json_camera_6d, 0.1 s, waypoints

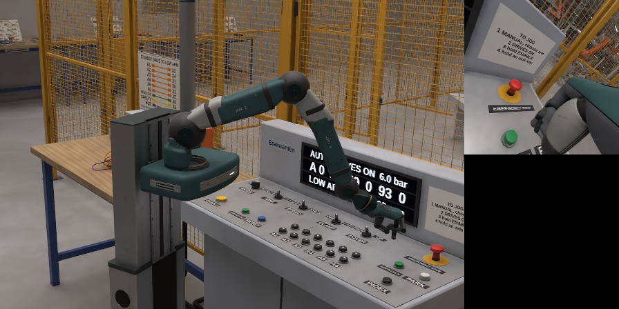R 515 262 2034, 25 89 37, 96 -18 -21, 0, tips 21 44 80, 18 45 123, 6 44 74. Base. Camera 1824, 2 -96 -28
{"arm": {"position": [0.515, 0.262, 2.034], "rotation": [0.123, -0.407, 0.905, 0.960, -0.183, -0.212], "gripper": 0.000, "thumb": [0.021, 0.044, 0.080], "index": [0.018, 0.045, 0.123], "middle": [0.006, 0.044, 0.074]}, "base": [0.000, 0.000, 0.000]}

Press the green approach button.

{"arm": {"position": [0.515, 0.262, 2.034], "rotation": [0.107, -0.407, 0.907, 0.962, -0.190, -0.198], "gripper": 0.000, "thumb": [0.021, 0.044, 0.080], "index": [0.018, 0.047, 0.124], "middle": [0.006, 0.044, 0.074]}, "base": [0.000, 0.000, 0.000]}
